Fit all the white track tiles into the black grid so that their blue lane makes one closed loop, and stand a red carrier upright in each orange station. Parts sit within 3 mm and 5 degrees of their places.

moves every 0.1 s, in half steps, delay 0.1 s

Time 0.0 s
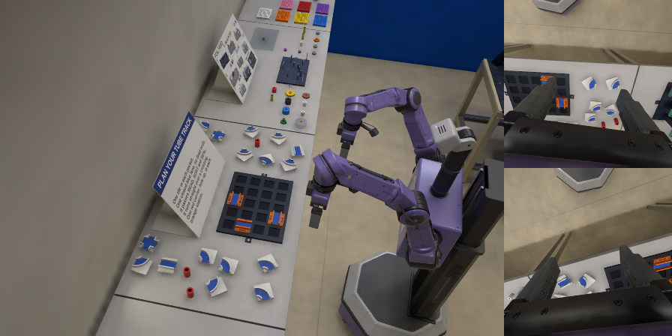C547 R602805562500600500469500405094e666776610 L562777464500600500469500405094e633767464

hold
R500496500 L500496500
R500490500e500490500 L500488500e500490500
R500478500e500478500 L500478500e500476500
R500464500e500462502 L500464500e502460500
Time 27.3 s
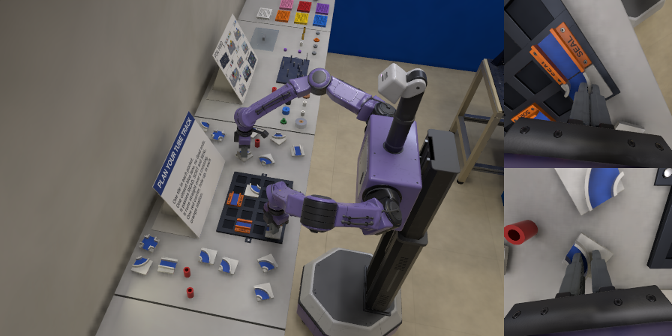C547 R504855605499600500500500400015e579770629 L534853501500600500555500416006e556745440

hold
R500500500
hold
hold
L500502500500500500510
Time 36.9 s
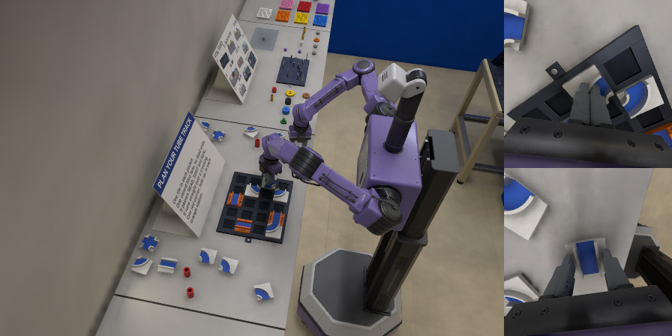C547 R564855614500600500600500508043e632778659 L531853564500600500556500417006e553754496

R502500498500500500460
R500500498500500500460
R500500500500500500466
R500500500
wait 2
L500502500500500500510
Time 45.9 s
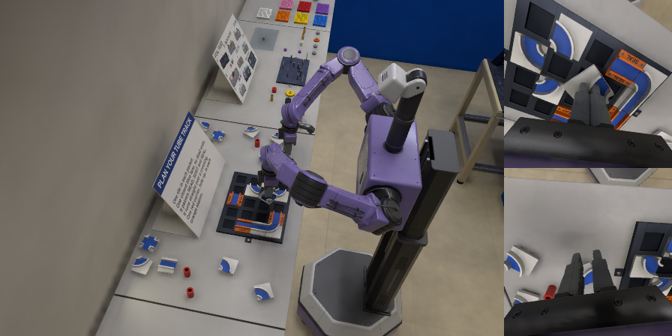C547 R552839600500600499507499400018e614760652 L532838537499600499516499401006e551743466

R544516632502490498500e617572546 L580512584502458500500
R544518628502490500500 L577514583502458500500
R541520624502490500500 L573516579502458500500
R537522607502490500500 L567516568502460500500
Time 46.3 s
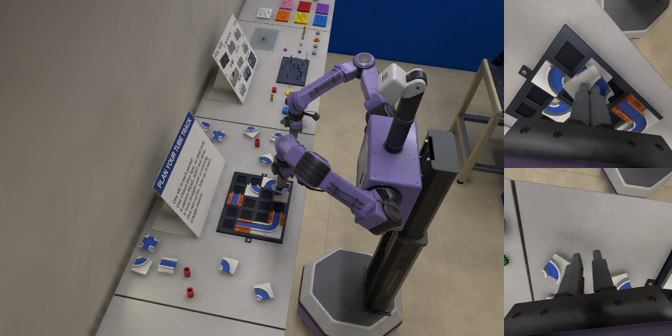C547 R559842622499600499513499401018e634773659 L545841551500600499540499409006e555740482

R532522588504492497500 L554516557502464500500
R522518561504494497500 L536514538502472500500
L518510519
hold
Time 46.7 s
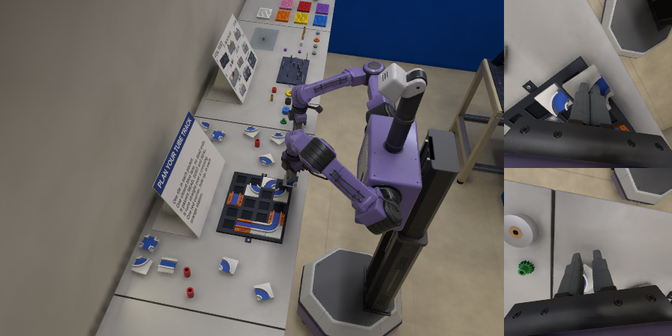C547 R564845634500600500517500401018e643781659 L553843559500600500556500417006e560739491

R500502502
hold
R502500500500500500500
hold
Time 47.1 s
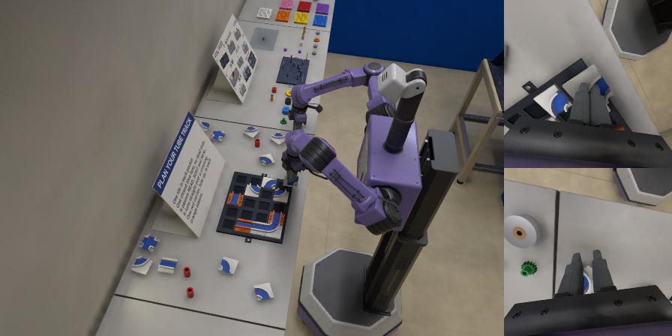C547 R564845634500600500517500401018e643781659 L553843559500600500557500418006e560739491

R500500500
B503500500
B513500500
B527500501
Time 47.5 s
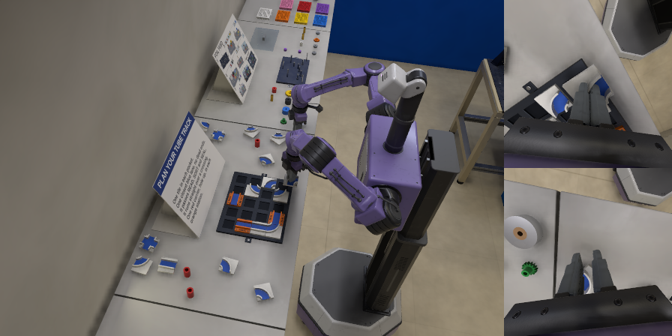C547 R564845635500600500516500401018e643781660 L552843560499600500556501417006e558739493

B542500506
B553501510
B560502510
B564502508
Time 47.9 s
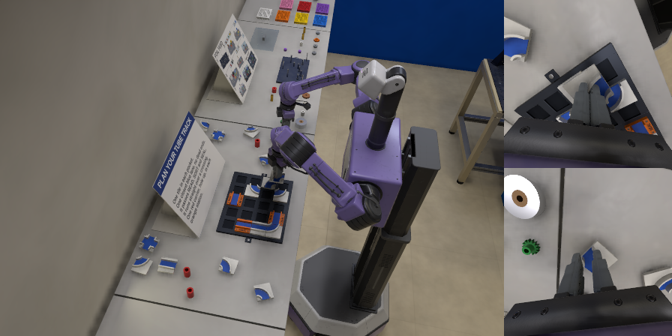C547 R543845639500600500516500401018e623781664 L532843565500600500556500417006e538739497

B564502505
B560502503
B551502503
B540502501
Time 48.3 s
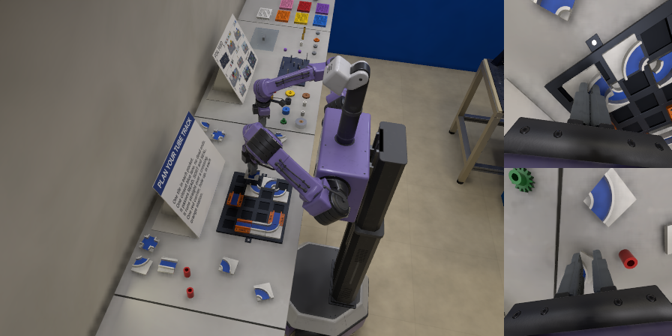C547 R518845644501600500517500401018e598781668 L507844569500600500557500418006e515739501

B526502500
B512502498
hold
hold
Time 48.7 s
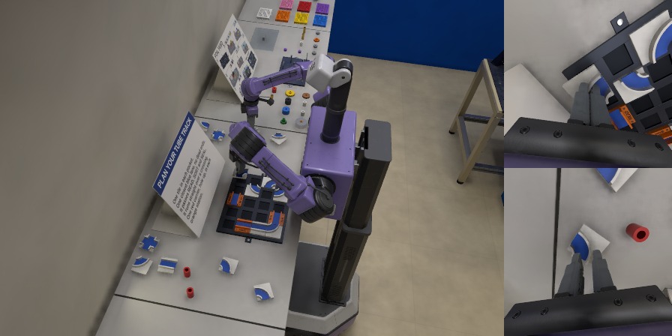C547 R511845645501600500517500401018e591781670 L501844570500600500557500418006e508739502

hold
L498500500
hold
hold
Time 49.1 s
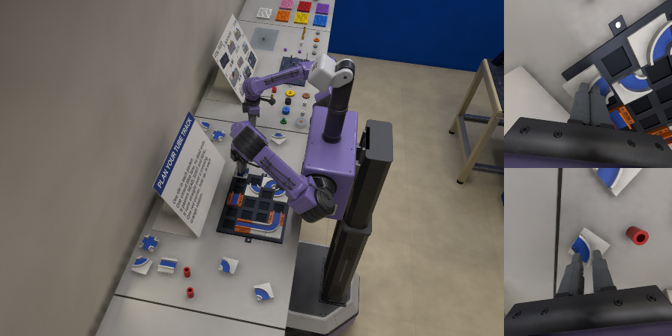C547 R512845645500600500517500401018e592781670 L501843570500600500556500417006e508739502

hold
R501520496 L502504498 B500500500
R501538494 L501510496
R501544494500498500500 L501516496
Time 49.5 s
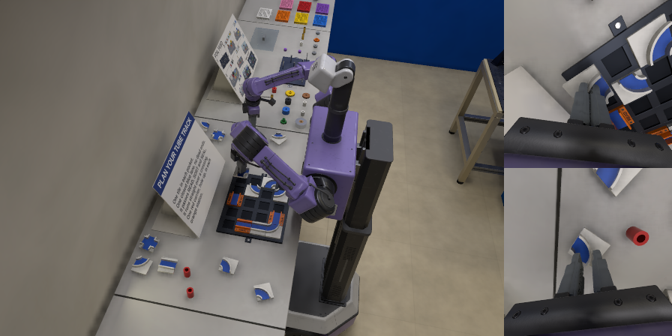C547 R512848644500600500517500401018e591780670 L501844570500600500556500417006e508740502

R502534498 L501518496
R502522500 L502522498
R500518500 L502526498
R500514500 L502530500
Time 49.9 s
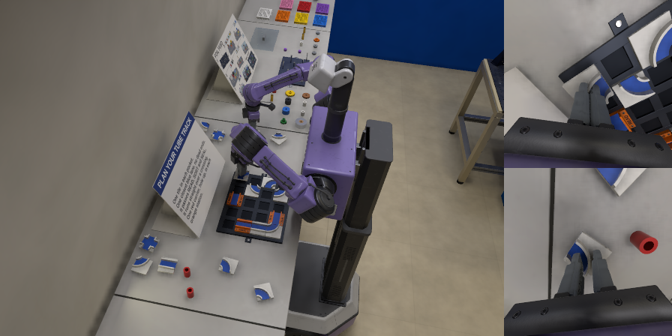C547 R512853644500600500518500402018e590780670 L502848569500600500556500417006e508741504

R500512500 L500528500
R500508500 L500524500
L500520498
L500514498
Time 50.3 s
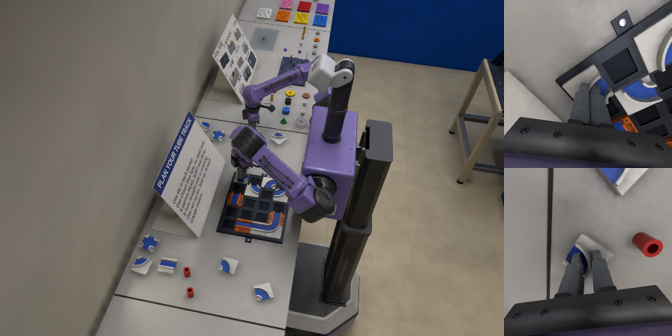C547 R512855644500600500518500402018e590780670 L502852569500600500556500417006e507743506

hold
hold
R500500500500500500482
hold
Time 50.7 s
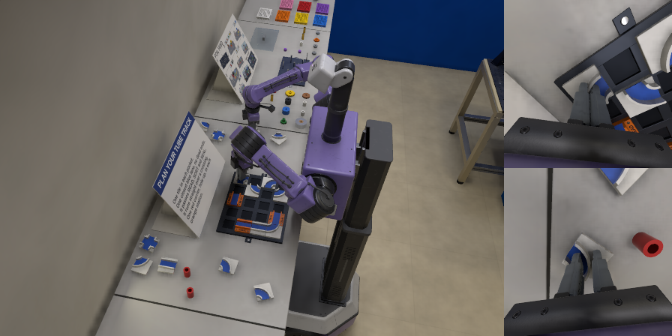C547 R512855644500600500518500402007e590780670 L501853569500600500556500417006e507743506

hold
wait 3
L502500500500500500510
hold
hold
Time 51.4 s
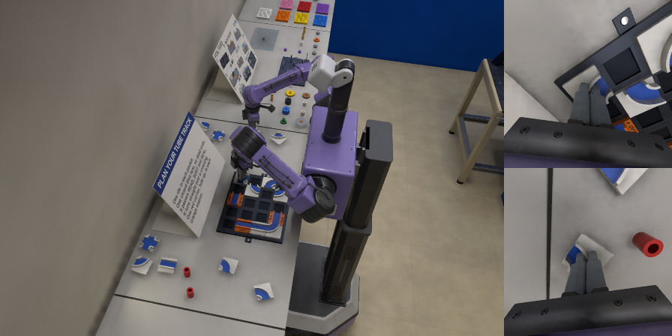C547 R512855644500600500518500402005e590780670 L502853569500600500556500417016e507743506

hold
R500482500 L500482500e496496489
R500450498 L500450500
R498428488500504500500 L500434490500504500500
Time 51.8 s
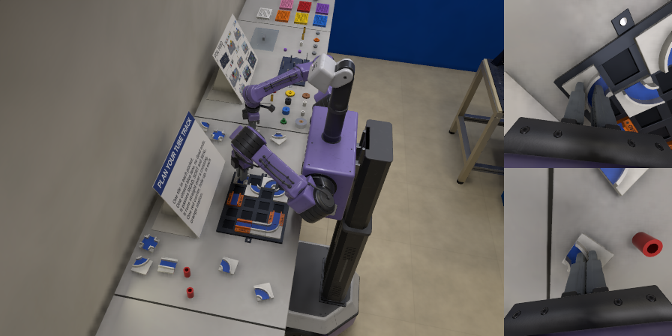C547 R512852644500600500518500402005e590780670 L502850569500600500556500417016e507742504

R496430468500512500500 L500444469500508500500
R492452440500520500500 L499466443500514498528
R487476413500526500500 L493478416500516498500e493476422
R483488391500528500500 L489482394500520498500e493476402
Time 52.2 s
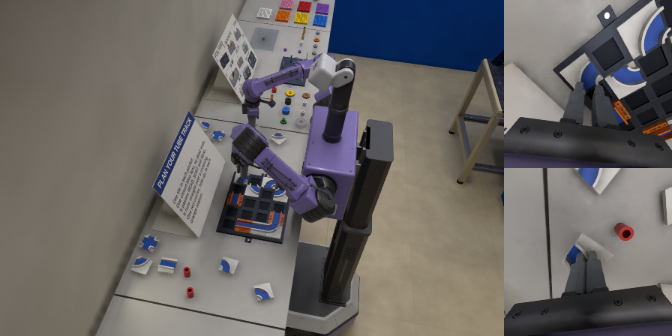C547 R511842636500600500508500400005e587776670 L502843562500600500551500414044e507736495

R479490376500530500500 L486482378500520500500e496478387
R478486368498530500500 L483484371498522500500e501482380
R479484363498532500500 L478486370498522500500e506490374
R479486363498532500500 L470490371498522500500e510500374
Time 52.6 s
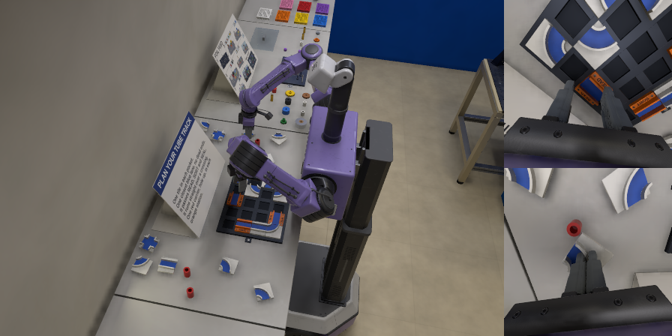C547 R507840615500600501490501401005e569762666 L499840541500600501539501408044e507733475

R479488363498532500500 L465492372498520500500e515510371
R477490364498530500500 L459494374498520500500
R477492362496530501500e395450415 L453496375498520498500
R477494362498530500500e400460406 L445498378498522498500
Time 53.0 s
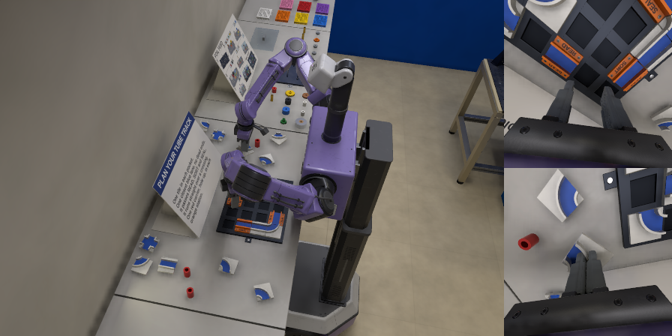C547 R504839592501600501472501404005e550750653 L492838519500600501528501404044e511735452

R479496362498532500500e407468400 L438502382498522500500
R479500363498532500500e415472390 L430504385498522500500
R477500364498532502500e424478387 L425506388498520500500
R477502364498530502500e432486383 L420508394498520500500
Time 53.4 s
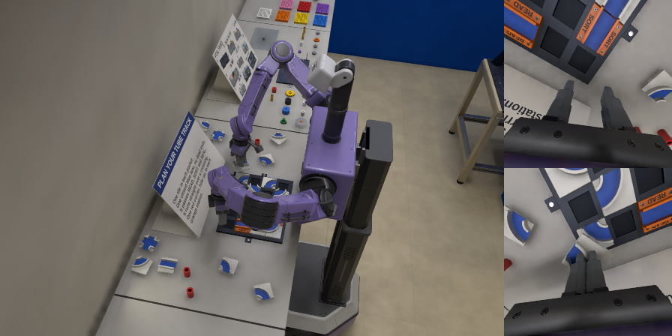C547 R500839568501600501454501411005e534745634 L481839500500600501515501401044e516743435

R477504362498530502500e441492379 L414510397498520500500
R477506362496532501500e449500378 L409512402498522500500
R477510364496532501500e457508376 L404514405498522500500
R477510362496532501500e465514376 L399516412498522500500
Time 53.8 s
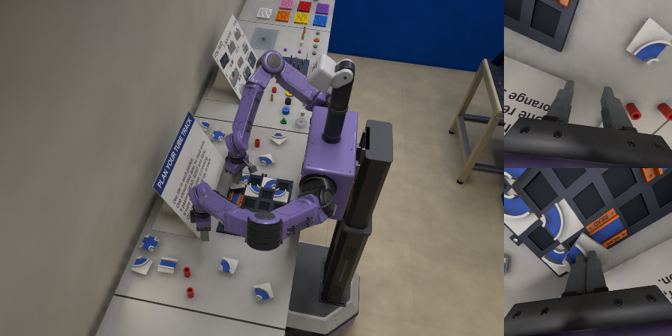C547 R496839545501600501438501421005e525745613 L466840483500600501502501400044e518751426

R477514364498530502500e473522373 L396518417498520500500
R477516366498530502500e481528375 L395520423498520502500
R477516374498532502500e489532382 L396522429498520502500
R480516390498530500500e496534397 L407522441498520502500
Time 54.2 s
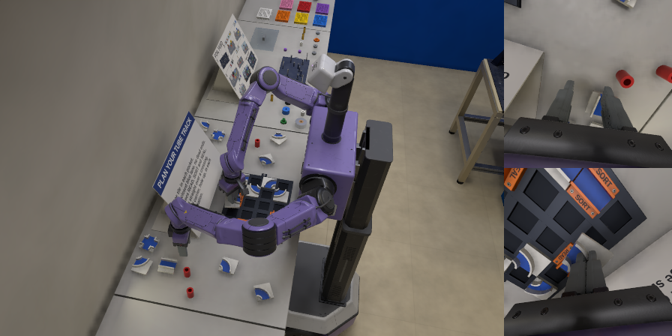C547 R492842522501600501425501434005e521749591 L448844469501600501490501400044e514757428

R484516411498526502500e500532416 L422520454498518502500
R490514439498520502500 L446516472498514502500
R493508467 L471508485
hold
